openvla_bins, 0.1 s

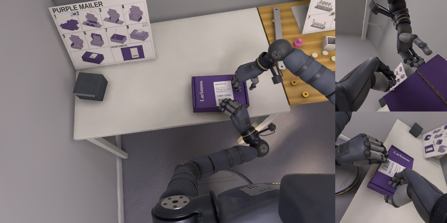R 329 -99 929, 26 46 85, -96 7 26, 31, tips 15 24 124, 21 70 125, 4 69 125, -12 70 121, -28 73 109. L 244 -39 906, -55 -56 61, 19 63 75, 0, tips 15 -37 124, 21 -50 125, 4 -51 125, -13 -51 122, -27 -53 109. Base. Camera 1772, -8 -34 -94

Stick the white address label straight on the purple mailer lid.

128 128 128 128 128 128 84 128 128 128 128 128 128 128 128 128 128 128 128 128 128 128 128 127 128 122 133 132 42 128 133 128 128 122 128 128 122 128 128 123 128 128 124 128 128 128 128
